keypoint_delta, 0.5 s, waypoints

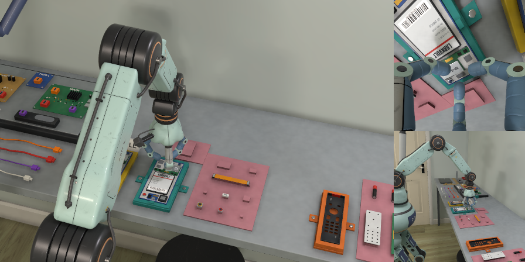R -39 1101 1210, 1 100 0, -19 1 98, 29, tips 0 -22 133, 19 11 133, -19 11 133. Base. Camera 1989, 3 63 77, 100 -4 0

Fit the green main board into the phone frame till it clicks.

R501517500499499497496499506t500500500i500500500m500500500
